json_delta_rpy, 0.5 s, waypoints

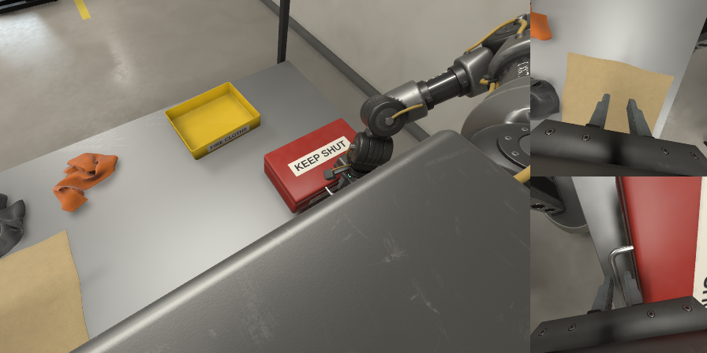R 257 -407 82, 1 0 -100, 100 -2 1, 20. L 439 456 174, 1 -14 -99, -100 0 -1, 31. Base. Head -31 61. Camera 106 -34 741, 41 -25 -87, -52 -86 0

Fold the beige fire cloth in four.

{"right": {"position": {"x": 0.7, "y": 3.3, "z": 50.8}, "rotation": {"roll": 0.0, "pitch": 0.1, "yaw": 0.0}}, "left": {"position": {"x": -0.1, "y": 0.1, "z": 0.0}}}
